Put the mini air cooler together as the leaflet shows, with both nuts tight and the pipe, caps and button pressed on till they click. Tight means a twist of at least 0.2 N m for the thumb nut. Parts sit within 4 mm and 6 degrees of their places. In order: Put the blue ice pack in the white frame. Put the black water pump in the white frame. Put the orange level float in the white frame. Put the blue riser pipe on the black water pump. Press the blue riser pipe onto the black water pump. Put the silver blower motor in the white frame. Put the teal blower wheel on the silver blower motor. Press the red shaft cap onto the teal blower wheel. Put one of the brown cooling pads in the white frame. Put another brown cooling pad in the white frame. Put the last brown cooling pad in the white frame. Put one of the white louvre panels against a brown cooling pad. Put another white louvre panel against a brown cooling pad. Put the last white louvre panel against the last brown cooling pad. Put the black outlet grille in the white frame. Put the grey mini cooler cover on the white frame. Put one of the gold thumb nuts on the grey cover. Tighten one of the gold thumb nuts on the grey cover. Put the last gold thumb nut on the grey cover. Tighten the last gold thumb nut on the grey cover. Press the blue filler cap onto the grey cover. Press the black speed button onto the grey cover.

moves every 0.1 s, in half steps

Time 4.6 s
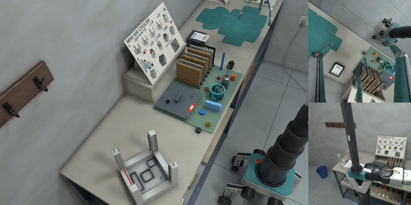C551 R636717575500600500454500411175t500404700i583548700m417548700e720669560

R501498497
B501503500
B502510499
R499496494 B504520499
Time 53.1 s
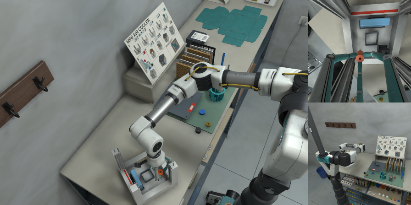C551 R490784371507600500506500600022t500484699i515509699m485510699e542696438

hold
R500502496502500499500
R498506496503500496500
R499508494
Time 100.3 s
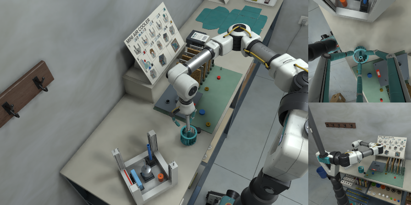C551 R524764423499600500485500599043t500472699i524514699m476514699e588682483

R542574534
R524570519
R511556508
R503534501
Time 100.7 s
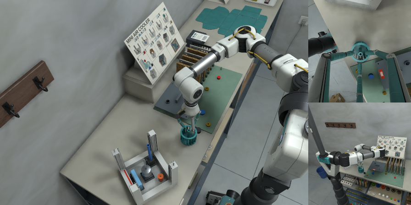C551 R529776427500600500485500599043t500472699i524514699m476514699e594687485

R502516499
R501504497
hold
hold
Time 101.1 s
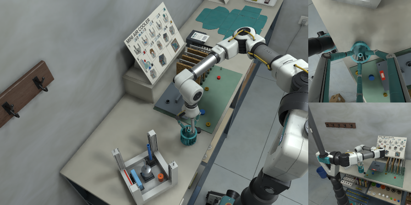C551 R529779428500600500485500599043t500472699i524514699m476514699e594688484

R500508500t500502500i498499500m502499500
R498518501t500504500i496498500m504497500
R501528502t500504500
R500530500t500504500i496498500m504498500
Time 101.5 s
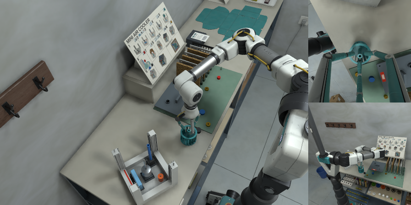C551 R529781428500600500485500599036t500476699i521512699m479512699e594689484

R502524499t500504500i496498500m504498500
R501518497t500504500i496498500m504498500
R501510497t500504500i496498500m504498500
Rt500504500i496498500m504498500
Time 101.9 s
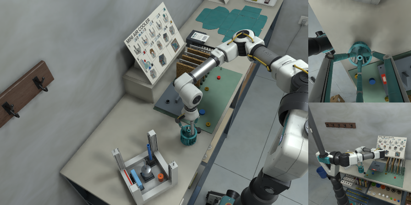C551 R529786428500600500485500599023t500481699i516509699m485509699e594691484

Rt500504500i496498500m504498500
Rt500504500i496498500m504498500
R501498497t500504500i496498500m504497500
Rt500504500i496498500m504497500
Rt500501500i499499500m501499500
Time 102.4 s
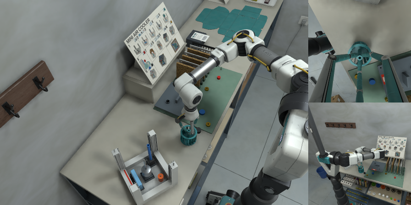C551 R529786428500600500485500599014t500486700i512507700m488507700e594691484

R501494497t500505498i493496497m508496497
R501476497t500510496i486492494m514492494
R500448496t500513495i483490492m518490492e506472506
R500410496e508452510
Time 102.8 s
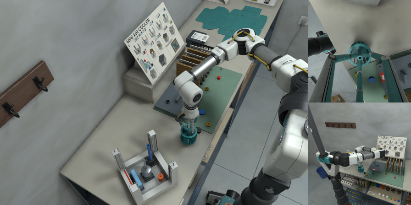C551 R529781428500600500485500599012t500488698i511507699m489506699e595690484

R500382496t500511496i483490493
R499362494
R494354489m517492493
R478356476
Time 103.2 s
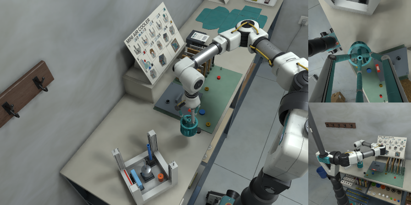C551 R528758428499600500485500599012t500488698i511507699m489506699e595680486

R462366459
R439386440
R423404423
R408424407e387460439
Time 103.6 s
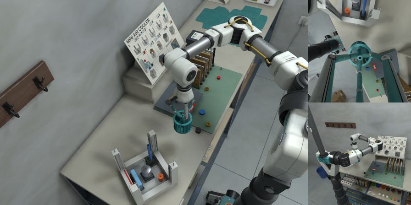C551 R520740420500600500485500599012t500488698i511507699m489506699e583671481

R398436399e382460426
R393444392
R392444391
R390444392m518493493
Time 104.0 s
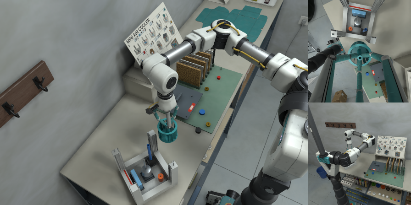C551 R499729400501600500485500599012t500488698i511507699m490506699e561664466

R393444392
R401448399
R411456410
R425470422
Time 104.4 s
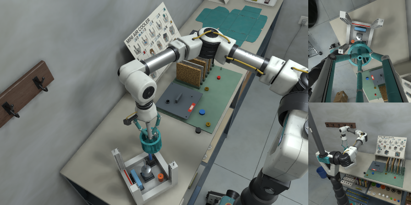C551 R482721384501600500485500599012t500488698i511507699m490506699e545659447

R437488436
R454518454
R472548470
R487570484
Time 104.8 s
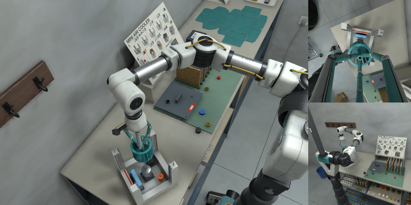C551 R474725376501600501485500599012t500488698i511507699m490506699e539660437

R496576493
R500564496
R501546497
R503526496
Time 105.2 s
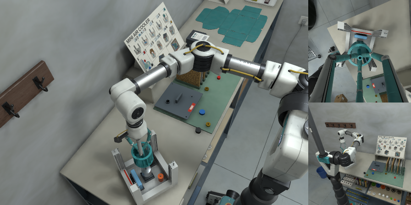C551 R473736376500600500485500599012t500488698i511507699m490506699e538666437

hold
hold
R501500497
hold
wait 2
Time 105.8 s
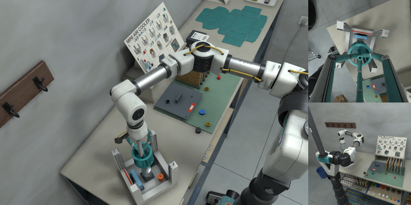C551 R473737376500600500485500599012t500488698i511507699m490506699e538667437

R503504496504500503500
R504508495507500505500
R504510495
R504508495t500510497i482490492m518494493
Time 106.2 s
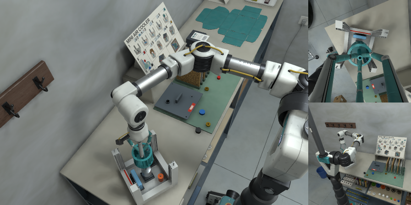C551 R474738376498600503485497599012t500488698i511507699m490506699e538667437

R503510496
R501510497
R501508497
hold
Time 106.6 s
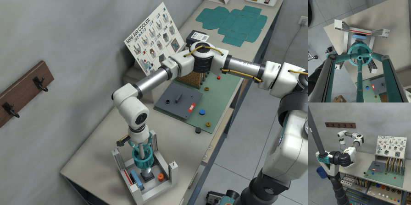C551 R474740376498600503485496599012t500488698i511507699m490507699e538668437

hold
hold
R501520497
R501542497
